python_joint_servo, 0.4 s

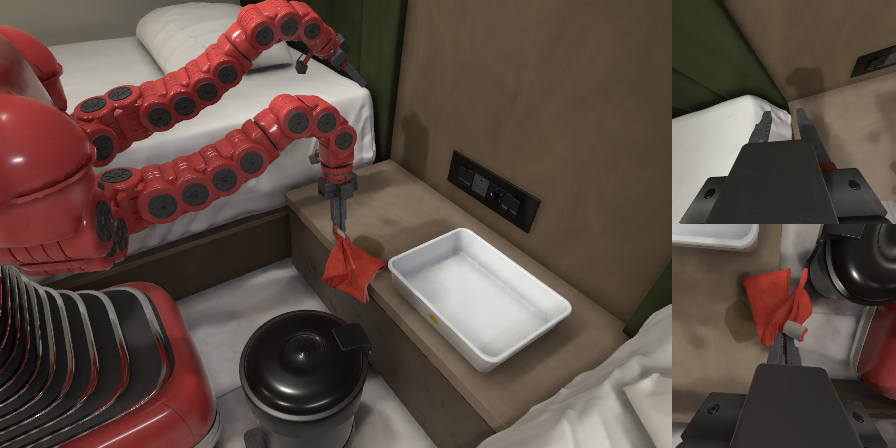R joints -67 29 36 8 -2 -40 84, 628 -80 408, 0 -10 -99, -100 1 -1, 3. L joints 30 34 -20 8 -6 -29 -2, 858 200 637, 72 9 -68, -9 -97 -23, 36. Torso joints 90. Camera 186 -735 1043, 43 66 -62, 84 -54 2
right.servo_j([-1.173, 0.501, 0.634, 0.136, -0.041, -0.693, 1.471])
right.gripper.move(0.003)
left.servo_j([0.527, 0.594, -0.343, 0.145, -0.107, -0.509, -0.027])
left.gripper.move(0.036)
torso.move(0.090)

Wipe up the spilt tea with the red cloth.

right.servo_j([-1.295, 0.601, 0.611, 0.139, -0.496, -0.694, 1.396])
right.gripper.move(0.000)
